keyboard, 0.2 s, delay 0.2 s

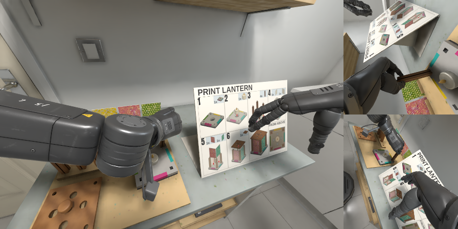R 270 191 194, 0 100 0, -82 0 57, 96, tips 15 -12 123, 21 106 124, 4 106 125, -13 107 122, -28 104 102. L -20 260 294, -30 59 75, -92 3 -39, 4, tips 12 -34 124, 15 -60 126, 6 -45 63, -10 -42 56, -22 -41 51. Base. Head -10 21. Camera 398, 2 58 82, 100 -4 0

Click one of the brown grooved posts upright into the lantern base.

L> r6 w1 x4 thumb -5 23 12 index -6 -24 14
